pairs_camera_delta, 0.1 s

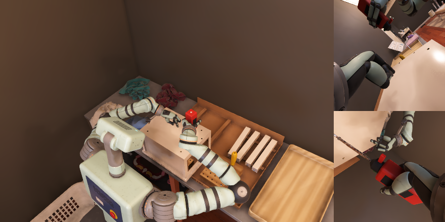R 144 43 1293, 70 -33 64, -71 -44 55, 13, tips 11 19 106, 19 50 100, 4 40 97. L 59 83 1469, 52 72 45, -77 17 61, 0, tips 18 -37 67, 14 -40 105, 5 -37 62. Base. Camera 1373, -9 -72 -69

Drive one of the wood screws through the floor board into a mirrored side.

R: position x=-2 y=+4 z=+6 rotation rx=+0.4 ry=+0.1 rz=+0.0 grip=-13 thumb thumb_x=+1 thumb_y=+22 thumb_z=-4 index index_x=-3 index_y=-21 index_z=-11 middle middle_x=+0 middle_y=-13 middle_z=-9 | L: position x=+0 y=+0 z=-1 thumb thumb_x=+0 thumb_y=+0 thumb_z=+0 index index_x=+0 index_y=+0 index_z=+0 middle middle_x=-1 middle_y=+0 middle_z=+0 | base forward=+0 left=+0 turn_left=+0.0
